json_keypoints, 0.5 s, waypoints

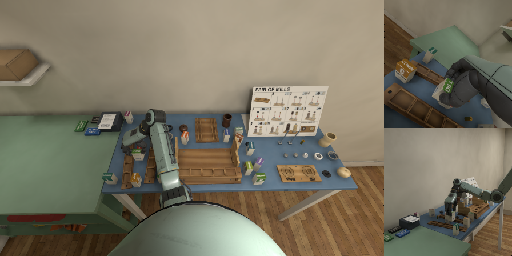R 540 326 95, -1 5 -100, -15 99 5, 40, tips 20 26 148, 30 85 150, 8 84 150, -13 49 71. Base. Head 5 50. Camera 107 6 837, 64 5 -77, 8 -100 0
{"arm": {"points": [540.7, 320.1, 214.5, 544.4, 296.5, 93.2, 535.6, 355.5, 96.1], "thumb": [19.6, 25.8, 148.4], "index": [30.4, 85.2, 149.7], "middle": [7.8, 84.0, 149.8], "ring": [-13.4, 49.4, 71.0]}, "base": [0.0, 0.0, 0.000], "head": [0.080, 0.879]}

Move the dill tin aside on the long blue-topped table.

{"arm": {"points": [547.6, 307.1, 320.4, 548.4, 291.7, 199.3, 544.8, 336.5, 202.0], "thumb": [19.5, 34.2, 146.6], "index": [30.0, 81.3, 148.9], "middle": [8.2, 79.1, 148.0], "ring": [-13.4, 52.0, 67.0]}}
